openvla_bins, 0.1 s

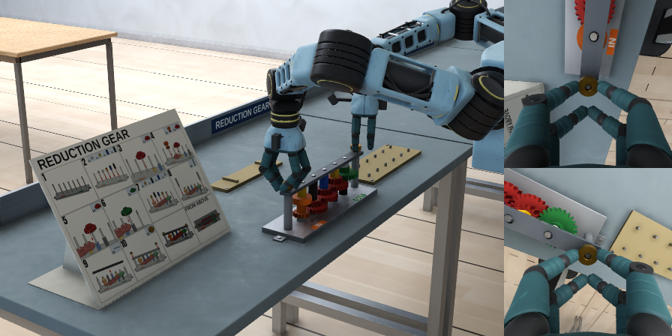R 275 -58 1964, 0 94 33, 17 -33 93, 19, tips 18 -18 131, 19 17 131, -19 6 127, -19 -7 127. L 70 35 1706, 1 94 33, 88 16 -46, 19, tips 19 18 131, 19 -17 131, -19 -7 127, -19 6 127. Base. Camera 733, 0 -94 -34

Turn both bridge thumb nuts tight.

127 129 127 128 149 135 10 128 128 128 128 128 128 128 128 128 128 128 128 127 128 129 128 149 136 10 128 128 128 128 128 128 128 128 128 128 128 128 128 128 128
